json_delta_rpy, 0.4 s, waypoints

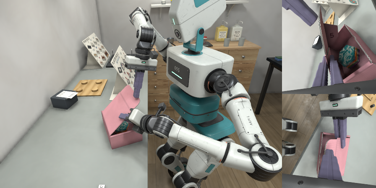R 385 59 226, 24 8 -97, 97 -1 24, 0. L 459 77 136, 34 -88 -32, -65 3 -76, 7. Base. Camera 597 757 625, -28 -83 -48, -94 34 -4

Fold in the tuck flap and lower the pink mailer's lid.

{"right": {"position": {"x": 2.4, "y": 2.5, "z": -45.1}, "rotation": {"roll": 0.3, "pitch": 0.0, "yaw": 0.1}}, "left": {"position": {"x": -0.1, "y": -0.1, "z": -0.6}, "rotation": {"roll": -0.1, "pitch": 0.4, "yaw": -0.2}, "grip": 0.03}}
